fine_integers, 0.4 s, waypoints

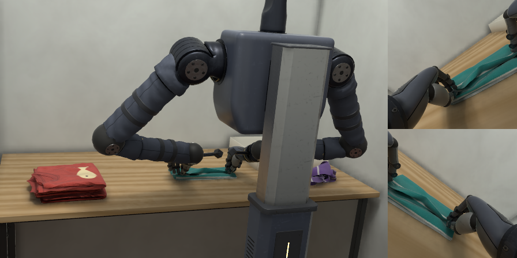R 433 -83 29, 43 8 -90, 90 6 43, 0, tips 14 37 125, 20 51 126, 4 51 126, -12 47 121, -27 49 109. L 424 111 28, 43 -6 -90, -90 0 -43, 0, tips 16 -42 122, 21 -56 125, 4 -55 124, -13 -53 121, -27 -55 109. Base. Camera -1134 630 610, 91 -32 -24, -32 -95 7
43315,-8324,2889,19207,20755,5258,0,1447,3669,12516,2029,5104,12582,365,5135,12587,-1224,4713,12114,-2710,4891,10902,42360,11083,2779,-19780,20081,-5118,0,1565,-4213,12190,2070,-5646,12509,415,-5549,12413,-1250,-5275,12142,-2741,-5466,10900,0,0,0

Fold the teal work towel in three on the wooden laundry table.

42969,-8335,2504,19029,20593,5463,0,1675,5423,11933,2031,4295,12292,405,4813,12402,-1223,4750,12112,-2747,4976,10901,42022,11111,2524,-19592,19927,-5299,5,1618,-4744,11990,2018,-5224,12256,423,-5433,12338,-1251,-5270,12144,-2741,-5366,10900,-13,-1,0
